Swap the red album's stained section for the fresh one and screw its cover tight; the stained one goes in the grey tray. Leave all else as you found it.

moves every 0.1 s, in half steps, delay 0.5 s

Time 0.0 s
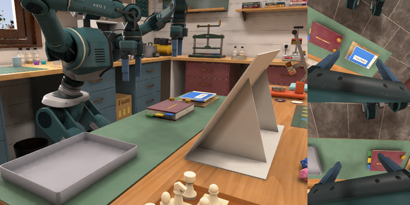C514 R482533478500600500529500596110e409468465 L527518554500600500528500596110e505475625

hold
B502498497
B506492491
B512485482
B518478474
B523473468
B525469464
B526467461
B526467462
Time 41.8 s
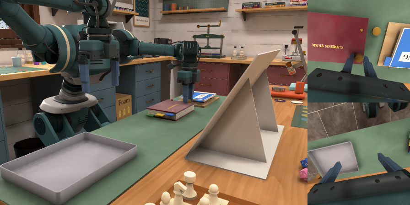C514 R464533427500600500551500586110e390467432 L536563514500600500579500562029e538514590

L498500499502618501500
L500498500502616501500
L500500500500616500500
L500500500500616500500e500494500
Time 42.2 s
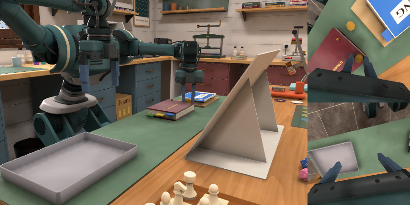C514 R464533427500600500551500586110e390467432 L537563514500600500599500489029e538513590

L500500500500618500500
L500500500500618500500
L500502500500616500500
L500500500500616500500e501494503
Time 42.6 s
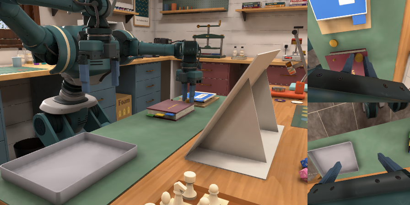C514 R464533427500600500551500586110e390467432 L536562514500600500554500416029e538512589

L500500500500616500500
L500498500500618500500
L500500500500600500490
L500500500500518500500
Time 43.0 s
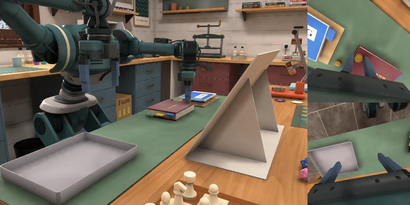C514 R464533427500600500551500586110e390467432 L536563514500600500468500405029e538512590

L500500500500430500500e500498500
L500500500500390500500
L500500500500384500500
L500500500500382500495e500500500
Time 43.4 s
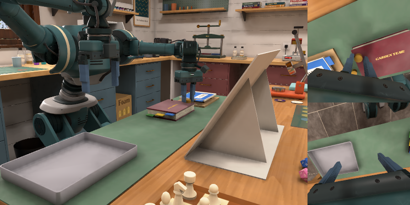C514 R464533427500600500551500586110e390467432 L536563514500600500407500464029e538512590

L500500500500382500500
L500500500500384500500
L500500500498382499500e500500500
L500500500498382499500
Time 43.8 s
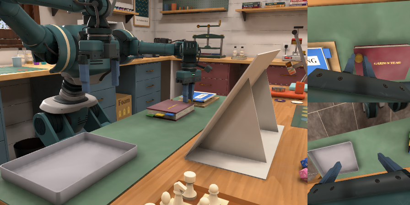C514 R464533427500600500551500586110e390467432 L536563514500600500435500424023e538512590

L500500500500384500500
L500500500500384500500e500500500
L500500500498382499500
L500500500498382499500
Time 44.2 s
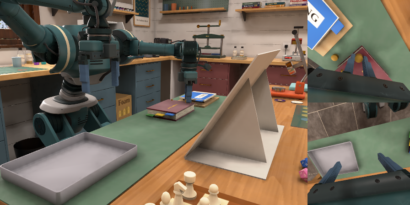C514 R464533427500600500551500586110e390467432 L536563514500600500518500402023e538512590

L500500500500384500500e500500500
L500500500500384500500
L500500500498382499500
L500500500498382499500e500502500
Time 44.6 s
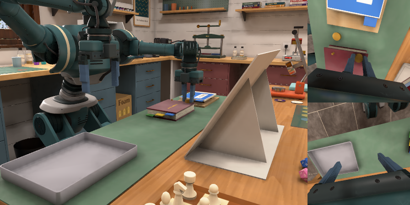C514 R464533427500600500551500586110e390467432 L536563514500600500593500463023e538513590

L500500500500384500500
L500500500500384500500
L500500500498382499500e500500500
L500500500498382499500
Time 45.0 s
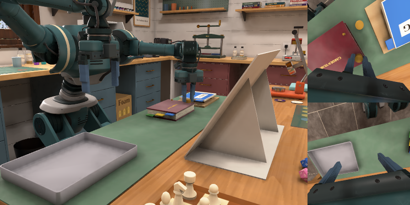C514 R464533427500600500551500586110e390467432 L536563514500600500592500538023e538513589

L500500500498382499500
L500500500497384501500e500502500
L500500500497384501500
L500498500498384499500
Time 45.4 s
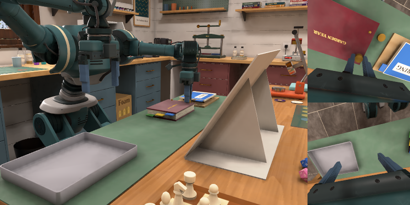C514 R464533427500600500551500586110e390467432 L536562514500600501528500596023e538514589

L500498500500390500500
L501500498500432500500
L500500500500476500500
hold
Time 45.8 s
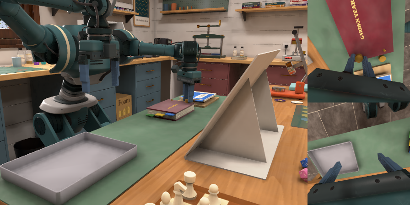C514 R464533427500600500551500586110e390467432 L536562514500600500443500582023e538514589

hold
L500500500500550500510e501490498
L500500500500600500506
L500498500500616500500
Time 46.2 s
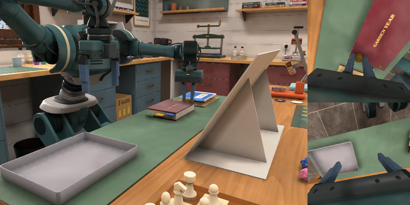C514 R464533427500600500551500586110e390467432 L536562514500600500405500532023e537516589

L500500500500616500500
L500500500500618500500e500496500
L500500500500618500500
L500500500500616500500
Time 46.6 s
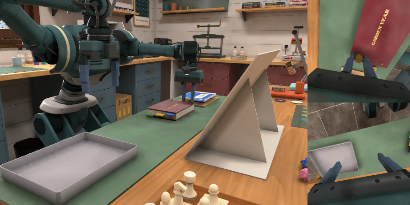C514 R464533427500600500551500586110e390467432 L536562514500600500416500555032e537515589

L500502500502616501500e500494496
L500500500503618499500
L500498500500618500500
L500498500500616500500
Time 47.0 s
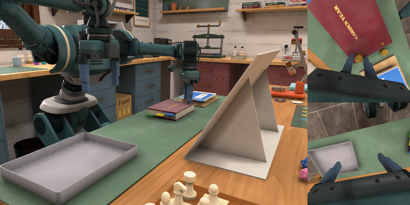C514 R464533427500600500551500586110e390467432 L536562514500600500490500600029e538514590

L500500500500616500500e501492503
L498500499500618500500
L500500500500618500500
L500502500502616501500
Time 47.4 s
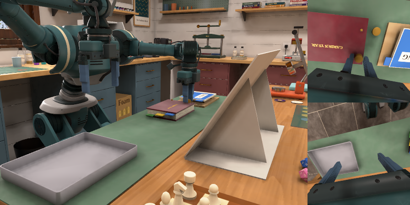C514 R464533427500600500551500586110e390467432 L536562514500600500571500570029e538513589

L502500501503616499500e500494500
L500500500501618498500
L500500500500618500500
L500500500500616500500
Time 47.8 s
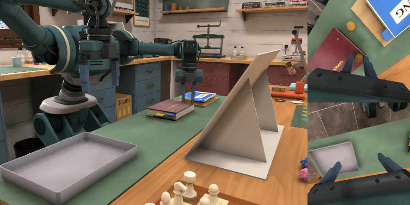C514 R464533427500600500551500586110e390467432 L536562514500600500599500488029e538512590

L500500500500616500500e501494503
L500500500500616500500
L501500498500618500500
L500500500502618501500
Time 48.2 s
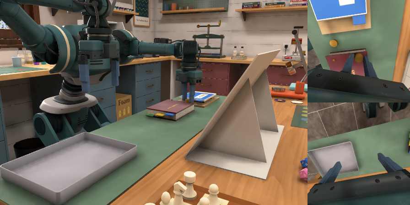C514 R464533427500600500551500586110e390467432 L536562514500600500553500415029e538512589

L500500500502616501500e500494500
L500500500500616500500
L500498500500602500490
L500500500500518500500
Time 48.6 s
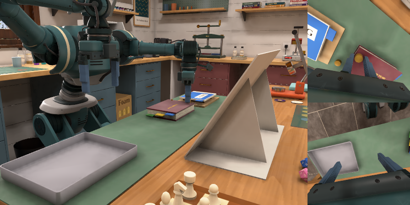C514 R464533427500600500551500586110e390468432 L536562514500600500468500405029e538512590

L500500500498430499500
L500500500498390499500e500500500
L500500500500382500500
L500500500500382500495e500498500
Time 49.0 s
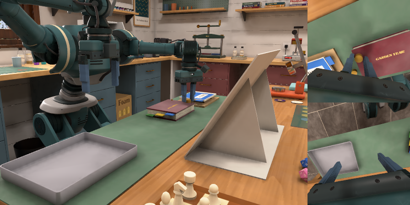C514 R464533427500600500551500586110e390467432 L536562514500600500407500464029e538511590

L500500500500384500500
L500500500500384500500
L500500500498382499500e500502500
L500500500498382499500
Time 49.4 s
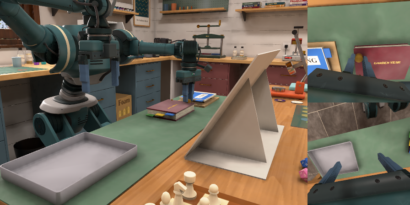C514 R464533427500600500551500586110e390467432 L536562514500600500435500424023e538512590

L500500500498384499500e500500500
L500500500500384500500
L500500500500382500500e500500500
L500500500498382499500
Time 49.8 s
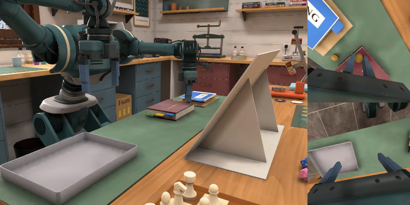C514 R464533427500600500551500586110e390467432 L536562514500600500518500402023e538512589

L500500500498384499500
L500500500498384499500e500502500
L500500500500384500500
L500500500500382500500e500498500
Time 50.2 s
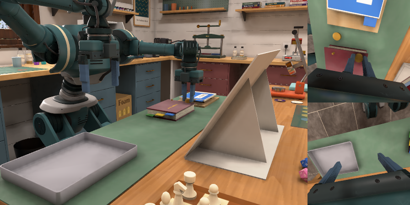C514 R464533427500600500551500586110e390467432 L536562514500600501588500452023e538512589

L500500500498382499500
L500500500498382499500
L500500500497384501500
L500500500499384502500e500502500
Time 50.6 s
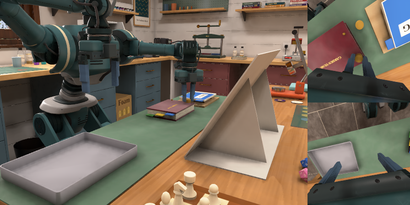C514 R464533427500600500551500586110e390467432 L536562514500600500588500548023e538513589

L500500500500382500500
L500500500498384499500
L500500500498384499500e501498503
L500500500500382500500
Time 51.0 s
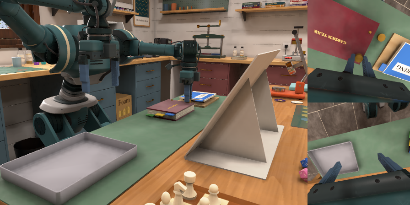C514 R464533427500600500551500586110e390467432 L536562514500600500528500596023e538513589

L500500500500398500510
L500500500500482500506
L500500500500570500500
L500500500500610500500e501492503
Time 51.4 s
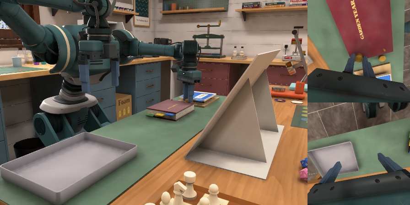C514 R464533427500600500551500586110e390467432 L536562514500600500443500582023e538514589

L500500500500618500500
L500500500500618500500
L500500500500616500500
L500500500500616500500e500494496
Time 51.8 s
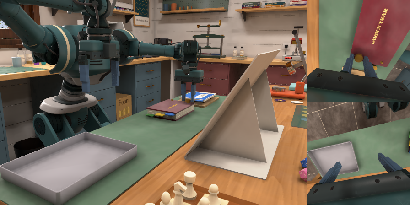C514 R464533427500600500551500586110e390467432 L536562514500600500417500555029e537515589

L500500500502618501500
L500500500502616501500
L500498500500616500500
L500500500500618500500e500494500
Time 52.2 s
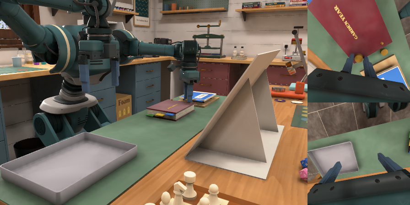C514 R464533427500600500551500586110e390467432 L536562514500600500490500600029e538514590

L500500500500618500500
L500500500500618500500
L500500500500616500500
L500500500501616498500e501492503
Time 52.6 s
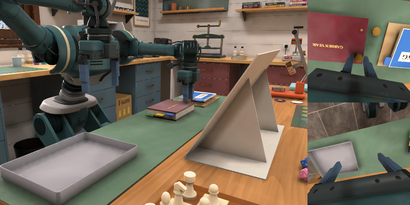C514 R464533427500600500551500586110e390467432 L536562514499600500571500571029e538513589

L500500500501616498500
L500500500500618500500
L501500498502618501500
L500500500502618501500
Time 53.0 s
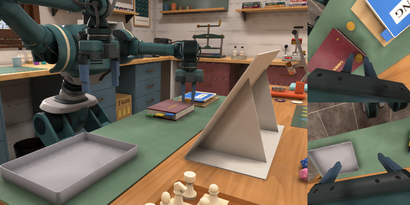C514 R464533427500600500551500586110e390467432 L536562514500600500599500488029e538513590

L500500500500616500500e501494503
L500500500500616500500
L500500500500616500500
L500500500500618500500
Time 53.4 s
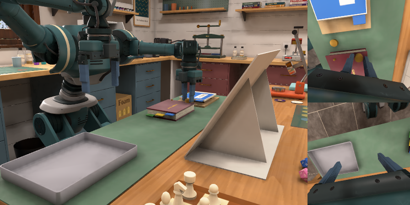C514 R464533427500600500551500586110e390467432 L537562514500600500544500410029e538512589

L500500500500618500500e500496500
L500500500500616500500
L500500500500608500500
L500500500500568500500
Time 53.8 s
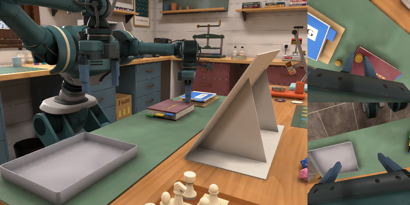C514 R464533427500600500551500586110e390467432 L536562514500600500468500405029e538512590

L500500500500524500500
L500500500
hold
L500500500500490500490
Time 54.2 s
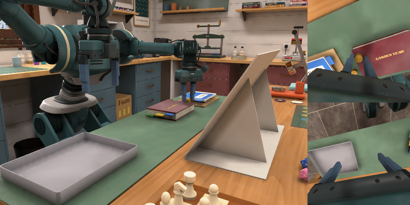C514 R464533427500600500551500586110e390467432 L536562514500600500406500465029e538511590

L500500500500450500500e501494503
L500500500500406500500
L500500500500386500500
L500500500500384500500
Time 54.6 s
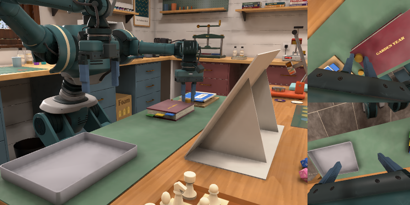C514 R464533427500600500551500586110e390467432 L536562514500600500401500484029e538512590

L500500500500384500500e500496500
L500500500498384499500
L500500500498382499500
L500500500500382500500
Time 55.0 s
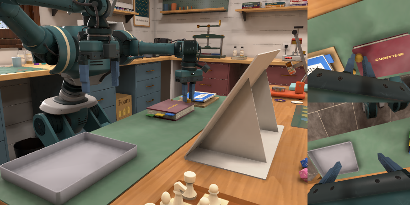C514 R464533427500600500551500586110e390468432 L536562514500600500420500440023e538511590

L500500500500382500500e500500500
L500500500500382500500
L500500500500384500500
L500500500498384499500e500500500
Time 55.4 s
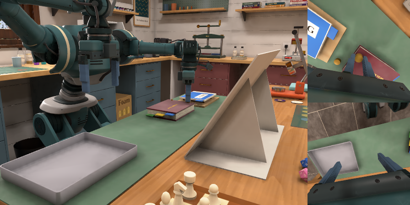C514 R464533427500600500551500586110e390467432 L536562514500600500496500400023e538511590

L500500500498382499500
L500500500498382499500
L500500500500384500500e500500500
L500500500500384500500
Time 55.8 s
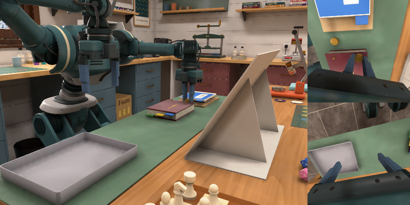C514 R464533427500600500551500586110e390467432 L536562514500600501575500434023e538512589

L500500500498384499500
L500500500498382499500
L500500500500382500500e500498500
L500500500499382502500
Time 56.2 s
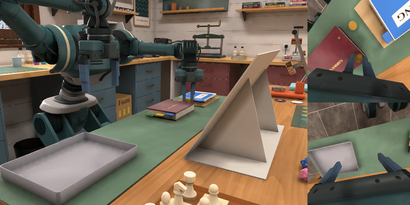C514 R464533427500600500551500586110e390467432 L536562514500600500598500518023e538513590

L500500500498384499500
L500500500498384499500
L500500500500382500500e500500500
L500500500499382502500
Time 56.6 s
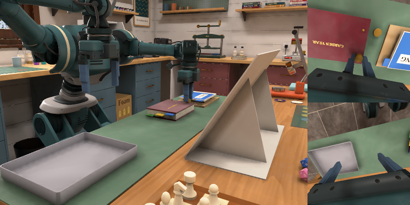C514 R464533427500600500551500586110e390467432 L536562514500600500548500588023e538513590

L500500500498384499500
L500500500498400499510
L500500500500482500506e501496503
L500500500500570500500
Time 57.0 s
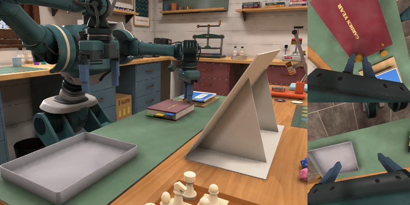C514 R464533427500600500551500586110e390467432 L536562514500600500452500588023e538514589

L501498498500610500500
L500498500500618500500
L500500500500618500500e500494500
L500500500500618500500
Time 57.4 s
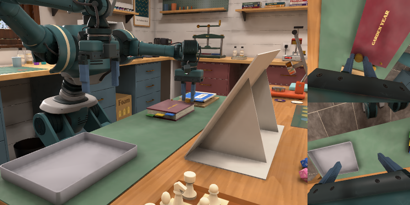C514 R464533427500600500551500586110e390467432 L536562514500600500412500548029e538514590

L500500500500618500500
L500502500503618499500
L500500500501618498500e500492496
L500500500500618500500
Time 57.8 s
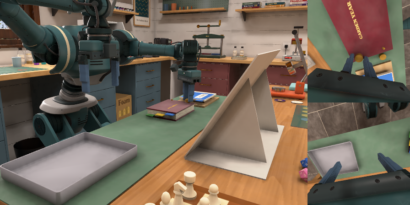C514 R464533427500600500551500586110e390467432 L536562514500600500469500595029e538514590

L500500500502618501500
L500500500502618501500
L500500500500618500500e501494503
L500500500500618500500
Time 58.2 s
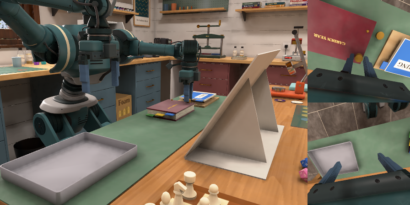C514 R464533427500600500551500586110e390467432 L536562514500600500555500583029e538513589

L500500500500618500500
L500500500500616500500
L500500500501616498500e500494500
L500500500501618498500
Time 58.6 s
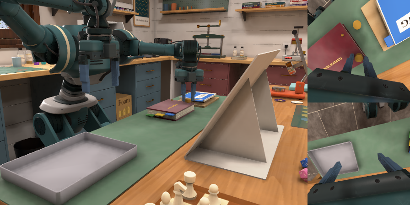C514 R464533427500600500551500586110e390467432 L536562514500600500600500498029e538512590

L500500500502618501500
L500500500502602501490
L500500500500518500500
L500500500498430499500e501494503
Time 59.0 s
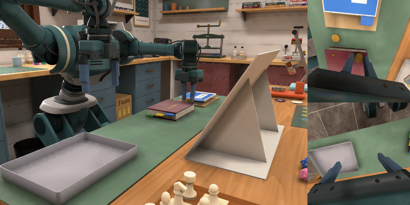C514 R464533427500600500551500586110e390467432 L536562514500600500569500428029e538512590

L500500500498390499500
L500500500500382500500
L500500500500382500500
L500500500498382499500e500502500
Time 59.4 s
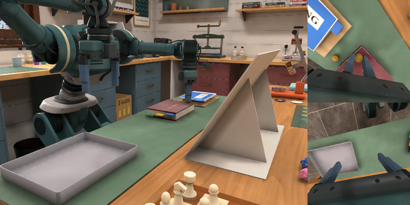C514 R464533427500600500551500586110e390467432 L536562514500600500502500400023e538512589

L500500500498382499500
L500500500500382500500e500500500
L500500500500382500500
L500500500498382499500
